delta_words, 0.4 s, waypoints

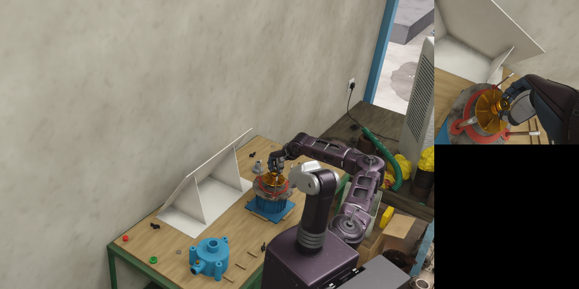R 269 1051 1448, 1 100 -1, -55 1 84, 19, tips 10 24 104, 18 56 105, 3 55 105, -11 52 102, -23 53 91. Base. Camera 1238, 2 54 84, 100 -5 0

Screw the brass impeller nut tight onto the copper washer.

R away 2 cw 51 close 14t505512497i499492498m500497499r500500500l500500500 B500500500
